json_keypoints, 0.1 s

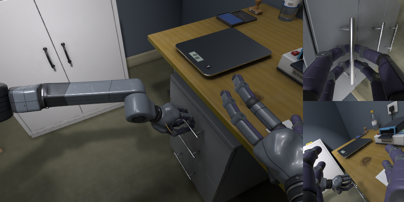R 534 -487 368, 97 25 -7, 21 -91 -36, 151, tips 22 -87 176, 22 87 176, -22 87 176, -22 -87 176. L 702 -290 19, 51 -51 -69, -49 49 -72, 0, tips 22 8 176, 22 -9 177, -22 -9 177, -22 7 176. Camera 163 -381 701, 64 28 -71, 35 -94 -5
{"right": {"points": [418.3, -516.8, 376.6, 516.2, -408.8, 398.9, 552.1, -564.6, 337.4], "thumb": [22.1, -87.4, 176.0], "index": [22.1, 87.2, 176.1], "middle": [-22.1, 87.2, 176.1], "ring": [-22.1, -87.2, 176.1]}, "left": {"points": [640.2, -228.7, 102.2, 696.7, -285.2, 12.1, 706.5, -295.0, 26.6], "thumb": [22.1, 7.7, 176.0], "index": [22.1, -8.8, 177.1], "middle": [-22.1, -9.0, 177.1], "ring": [-22.1, 7.0, 176.2]}}

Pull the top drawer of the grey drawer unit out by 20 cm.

{"right": {"points": [417.8, -516.6, 377.2, 515.6, -408.6, 399.5, 551.6, -564.4, 338.1]}, "left": {"points": [622.6, -211.5, 102.5, 678.8, -267.8, 12.1, 688.8, -277.8, 26.9], "thumb": [22.1, 4.8, 174.0], "index": [22.1, -1.0, 173.7], "middle": [-22.1, -1.4, 173.9], "ring": [-22.1, 1.3, 173.9]}}
